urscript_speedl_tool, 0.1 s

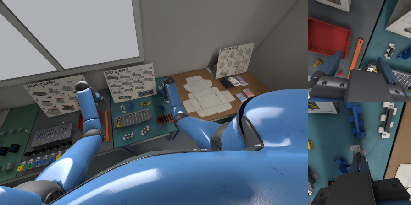R 112 791 534, 0 100 1, 88 0 47, 9. L -432 707 407, 0 100 0, 93 0 38, 94. Base. Camera 848, 0 85 53, 100 0 0

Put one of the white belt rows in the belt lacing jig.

speedl(in_tool([-0.007, -0.247, -0.069, 0.01, -0.02, 0.08]), a=5) # right
rq_move(255) # right
speedl(in_tool([0.000, 0.000, 0.000, 0.00, 0.00, 0.00]), a=5) # left
rq_move(0) # left
set_base([0.000, 0.000, 0.00])
